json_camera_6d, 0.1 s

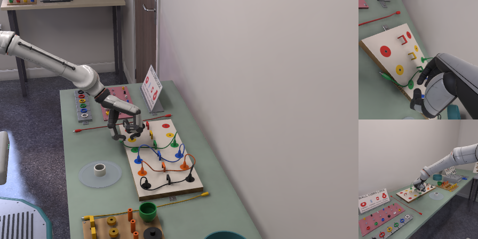R -196 83 1618, 10 99 13, 94 -14 30, 3, tips 24 48 154, 25 84 156, 9 62 105, -14 57 94, -30 56 84. Base. Camera 1002, 4 -85 -53
{"arm": {"position": [-0.196, 0.083, 1.618], "rotation": [-0.310, -0.088, 0.947, 0.945, -0.138, 0.297], "gripper": 0.003, "thumb": [0.024, 0.048, 0.154], "index": [0.025, 0.084, 0.156], "middle": [0.009, 0.062, 0.105], "ring": [-0.014, 0.057, 0.094], "little": [-0.030, 0.056, 0.084]}, "base": [0.000, 0.000, 0.000]}

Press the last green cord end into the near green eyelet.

{"arm": {"position": [-0.198, 0.085, 1.620], "rotation": [-0.361, -0.150, 0.920, 0.927, -0.167, 0.336], "gripper": 0.003, "thumb": [0.024, 0.049, 0.155], "index": [0.025, 0.084, 0.157], "middle": [0.009, 0.062, 0.105], "ring": [-0.014, 0.057, 0.094], "little": [-0.030, 0.056, 0.084]}, "base": [0.000, 0.000, 0.000]}
